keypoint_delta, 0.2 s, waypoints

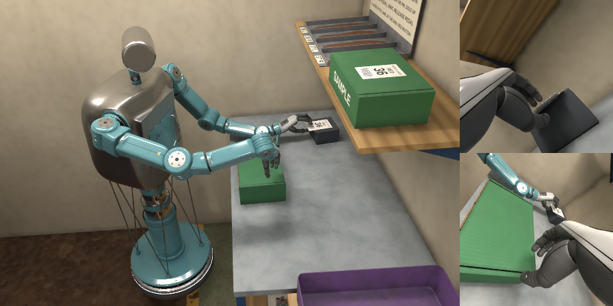R 83 894 1080, 1 100 2, 43 -2 90, 43, tips 15 18 124, 21 76 125, 4 76 126. L 298 977 1488, 90 41 14, -41 91 -6, 26, tips 15 -27 124, 21 -67 125, 4 -67 125. Base. Camera 1901, -5 60 80, 100 8 0

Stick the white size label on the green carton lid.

R500500500498500495502500503t500500500i500501500 L500500500503493501497507500t500496500i500504500m500505500 B500500500
